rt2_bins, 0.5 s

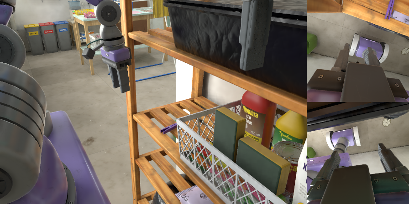R 315 -291 1222, 0 0 -100, 0 -100 0, 94. L 335 287 1002, 8 0 -100, 13 -99 1, 40. Camera 81 -453 1313, 40 81 -43, 89 -46 -4

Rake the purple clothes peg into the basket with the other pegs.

0 128 128 128 128 128 128 0 167 111 73 135 93 144 146
